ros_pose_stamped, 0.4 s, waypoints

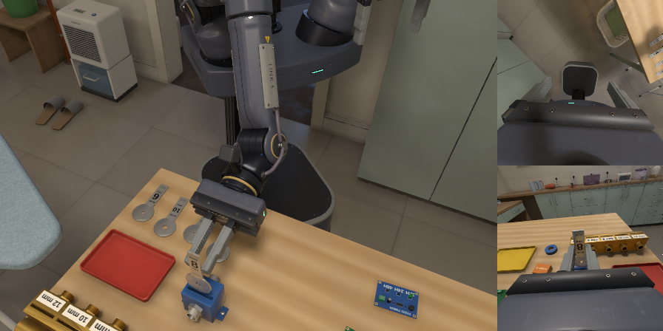R 671 -412 133, 65 -72 -26, -74 -67 0, 19. L 445 28 310, 0 0 -100, 0 -100 0, 110. Camera 1013 -470 677, -66 26 -71, 37 93 0
right_pose: {position: {x: 0.6709, y: -0.4124, z: 0.1328}, orientation: {x: 0.724, y: -0.323, z: 0.557, w: 0.246}}
right_gripper: {position: 0.0190}
left_pose: {position: {x: 0.4446, y: 0.0282, z: 0.3096}, orientation: {x: -1.000, y: 0.000, z: 0.001, w: 0.000}}
left_gripper: {position: 0.1100}

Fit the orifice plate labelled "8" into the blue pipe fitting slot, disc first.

right_pose: {position: {x: 0.6708, y: -0.4124, z: 0.1239}, orientation: {x: 0.728, y: -0.324, z: 0.551, w: 0.247}}
right_gripper: {position: 0.0000}
left_pose: {position: {x: 0.4449, y: 0.0275, z: 0.3096}, orientation: {x: -1.000, y: 0.000, z: 0.000, w: 0.000}}
